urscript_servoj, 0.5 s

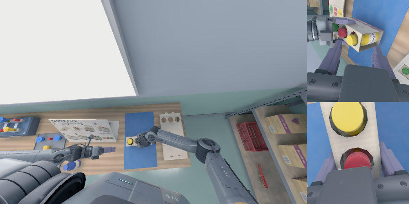R joints 37 5 -101 83 -45 -35 38, 187 132 87, -11 32 -94, 94 34 0, 74. L joints -67 82 -21 117 9 19 -80, 89 279 197, 26 -72 -64, -18 61 -77, 60. Torso joints 684. Base. Head 15 69. Camera 214 15 971, 35 10 -93, 27 -96 0
servoj([0.6543, 0.0803, -1.7581, 1.4414, -0.7922, -0.6169, 0.6712]) # right
rq_move(55) # right
servoj([-1.1758, 1.4350, -0.3750, 2.0459, 0.1628, 0.3300, -1.3978]) # left
rq_move(91) # left
set_torso([0.684])
set_base([0.000, 0.000, 0.0000])
set_head([0.2692, 1.2009])

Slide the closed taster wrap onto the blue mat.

servoj([0.6432, 0.0717, -1.7704, 1.3995, -0.7588, -0.5993, 0.6381]) # right
rq_move(0) # right
servoj([-1.1757, 1.4350, -0.3750, 2.0450, 0.1627, 0.3305, -1.3979]) # left
set_base([0.000, 0.000, 0.0002])
set_head([0.2707, 1.2004])
